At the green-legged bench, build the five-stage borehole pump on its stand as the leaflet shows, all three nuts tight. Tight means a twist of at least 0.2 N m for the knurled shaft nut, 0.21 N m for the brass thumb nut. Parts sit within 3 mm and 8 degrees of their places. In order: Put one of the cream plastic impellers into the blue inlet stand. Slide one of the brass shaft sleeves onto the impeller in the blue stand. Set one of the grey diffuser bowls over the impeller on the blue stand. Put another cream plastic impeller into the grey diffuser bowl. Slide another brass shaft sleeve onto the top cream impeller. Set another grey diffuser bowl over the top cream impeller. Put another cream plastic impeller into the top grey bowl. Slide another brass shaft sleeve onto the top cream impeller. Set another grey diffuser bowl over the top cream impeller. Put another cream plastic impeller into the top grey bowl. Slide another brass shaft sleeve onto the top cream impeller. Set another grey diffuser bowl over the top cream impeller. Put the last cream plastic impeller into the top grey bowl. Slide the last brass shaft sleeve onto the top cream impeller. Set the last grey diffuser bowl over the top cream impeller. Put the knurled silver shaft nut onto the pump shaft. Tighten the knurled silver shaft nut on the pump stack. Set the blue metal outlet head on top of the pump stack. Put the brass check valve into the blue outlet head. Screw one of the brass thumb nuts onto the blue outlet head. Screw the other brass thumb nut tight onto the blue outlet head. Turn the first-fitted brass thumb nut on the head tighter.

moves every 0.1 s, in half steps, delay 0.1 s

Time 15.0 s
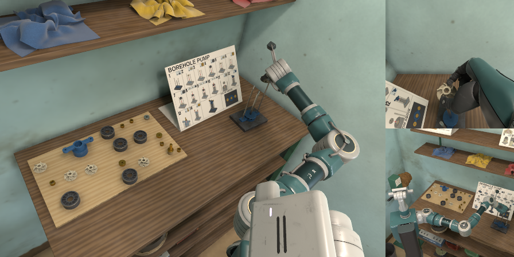C547 R602658477474577558591500541015t515526625i516567626m506545563r490543556l478542551e624638362

hold
R496498498
hold
hold
R493520497
R492540499500498500500
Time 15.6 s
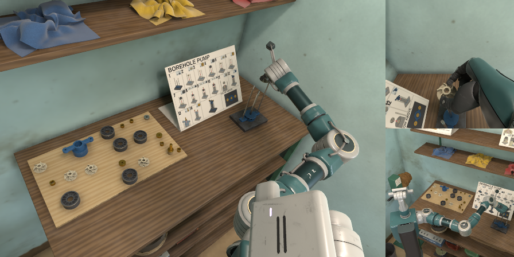C547 R602658477474577559591500541015t515526625i516567626m506545563r490543556l478542551e624638363

R492554499e500528503
R494552499
R496542498
R498528497
R498520497
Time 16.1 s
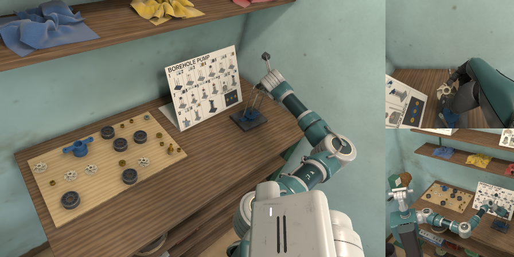C547 R601670477473577558591500542015t515526625i516567626m506545563r490543556l478542551e625642362

R498520497
R496524498
R496528498
R499532498
R499540498e497520502
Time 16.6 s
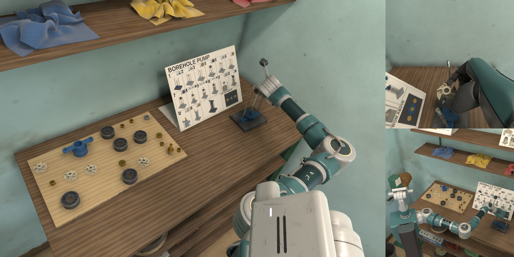C547 R600676477473577558591501542015t515526625i516567626m506545563r490543556l478542551e625644362

R499560498e495532504
R498580497e495532504
R499594498e492536506
R499598498e489542508
R499586498502500499500
